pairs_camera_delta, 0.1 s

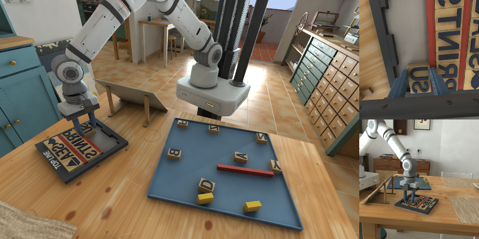R -344 32 629, -7 80 60, -62 43 -66, 41. Base. Camera 460, 8 -80 -59

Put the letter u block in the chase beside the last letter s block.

position x=+1 y=-1 z=+0 rotation rx=-0.2 ry=-0.2 rz=+0.2 grip=+10 | base forward=+0 left=+0 turn_left=+0.0
